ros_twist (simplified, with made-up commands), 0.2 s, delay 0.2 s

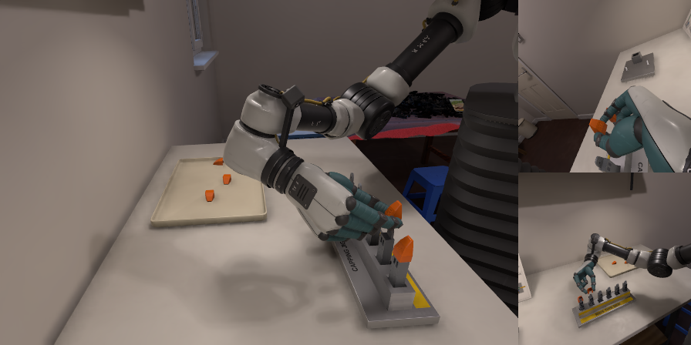R 492 -207 126, -55 73 -41, 80 60 0, 7, tips 14 31 124, 15 61 125, 7 45 63, -10 43 56, -22 41 50. Base. Camera 867 -147 366, -73 -53 -44, -57 82 -4

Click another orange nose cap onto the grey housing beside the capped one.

twist: {linear: {x: -0.001, y: -0.002, z: -0.023}, angular: {x: -0.03, y: 0.06, z: -0.04}}
gripper: {position: 0.000}
thumb: {thumb_x: 0.005, thumb_y: -0.001, thumb_z: 0.000}
index: {index_x: 0.000, index_y: 0.000, index_z: 0.000}
middle: {middle_x: 0.000, middle_y: 0.000, middle_z: 0.000}
ring: {ring_x: 0.000, ring_y: 0.000, ring_z: 0.000}
little: {little_x: 0.000, little_y: 0.000, little_z: 0.000}
cmd_vel: {linear: {x: 0.000, y: 0.000}, angular: {z: 0.00}}
